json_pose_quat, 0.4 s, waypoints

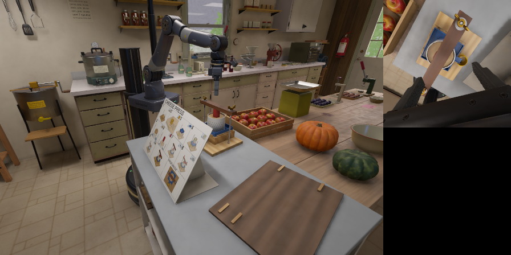R 613 -80 301, 0 0 -100, 45 -89 0, 96. Base. Camera 1054 -922 541, -53 73 -43, 82 58 -1
{"arm": {"position": [0.613, -0.080, 0.301], "rotation": [0.000, 0.972, 0.233, 0.002], "gripper": 0.096}, "base": [0.000, 0.000, 0.000]}

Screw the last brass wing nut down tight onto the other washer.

{"arm": {"position": [0.582, -0.075, 0.306], "rotation": [-0.001, 0.972, 0.233, -0.001], "gripper": 0.110}}
